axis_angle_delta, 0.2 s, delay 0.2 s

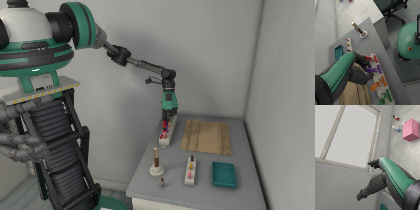R 535 -148 435, 59 79 17, 79 -53 -31, 96, tips 15 -12 123, 21 106 124, 4 106 125, -13 107 122, -28 104 102. L 308 447 116, -18 21 -96, -64 72 27, 11, tips 21 -35 123, 25 -64 126, 5 -59 125, -10 -41 58, -22 -41 53. Base. Camera 931 -231 610, -65 64 -42, 71 70 -4

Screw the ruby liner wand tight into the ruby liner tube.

right position: 0.0 0.0 0.0
left position: 0.0 -0.1 2.4; rotation: -0.06 -0.11 0.99 35.7; gripper: 2.4; thumb: -0.5 0.7 0.1; index: -0.1 -0.3 0.0; middle: 0.0 -0.8 0.0; ring: 0.0 0.3 0.4; little: 0.1 0.2 0.3
base: 0.0 0.0 0.0
